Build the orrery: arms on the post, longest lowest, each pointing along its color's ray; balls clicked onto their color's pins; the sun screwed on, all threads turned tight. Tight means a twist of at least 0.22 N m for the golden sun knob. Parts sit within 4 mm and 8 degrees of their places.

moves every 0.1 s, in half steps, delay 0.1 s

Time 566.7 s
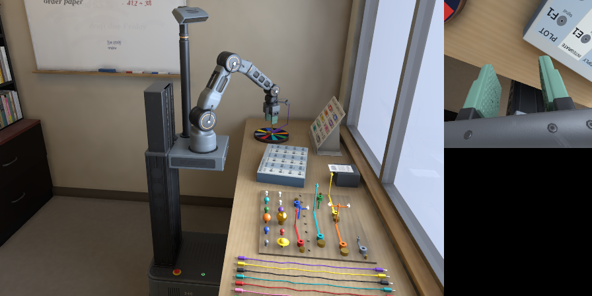C524 R576674739505600508542505409045e510579700

R490462367492538509500
R491464372492532506500
R490468383494522505500
R492476407495514504500
R497486434
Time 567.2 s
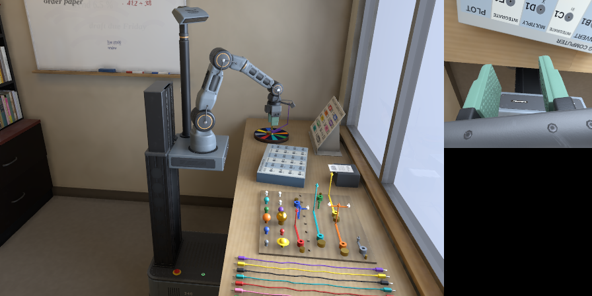C524 R573664705501600502514502401045e500574687

R499492462
R500496484
hold
hold
hold
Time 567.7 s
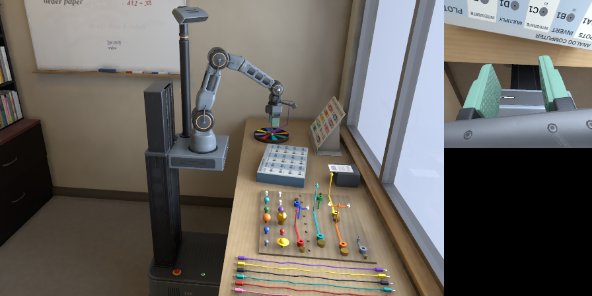C524 R572662695500600500511500401045e497573685

B494500502
B483500504
B471500508
R494498500 B460500512
B451499515
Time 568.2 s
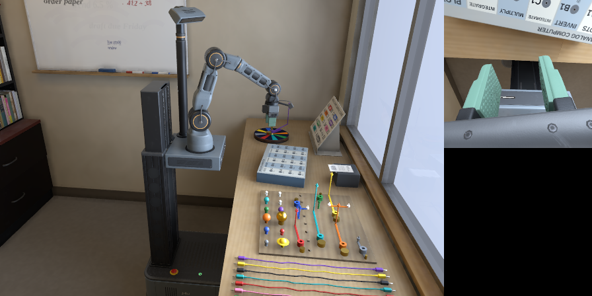C524 R566662697500600500512500401045e491573686

B443499516
B439499516
B435499516
B433499518
B436499518
